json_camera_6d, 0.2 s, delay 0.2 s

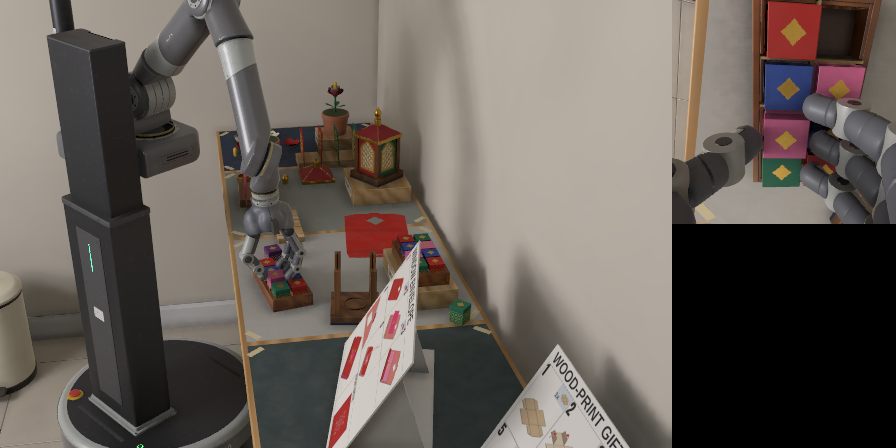R -144 104 2054, 7 89 46, 93 -22 28, 36, tips 0 -29 175, 30 22 177, 0 30 178, -30 25 177. Base. Camera 1087, 0 -89 -45
{"arm": {"position": [-0.144, 0.104, 2.054], "rotation": [-0.347, -0.407, 0.845, 0.935, -0.222, 0.277], "gripper": 0.036, "thumb": [0.000, -0.029, 0.175], "index": [0.030, 0.022, 0.177], "middle": [0.000, 0.030, 0.178], "ring": [-0.030, 0.025, 0.177]}, "base": [0.000, 0.000, 0.000]}

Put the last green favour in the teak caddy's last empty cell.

{"arm": {"position": [-0.144, 0.104, 2.054], "rotation": [-0.347, -0.407, 0.845, 0.935, -0.222, 0.277], "gripper": 0.043, "thumb": [0.000, -0.034, 0.175], "index": [0.030, 0.032, 0.178], "middle": [0.000, 0.033, 0.178], "ring": [-0.030, 0.032, 0.178]}, "base": [0.000, 0.000, 0.000]}
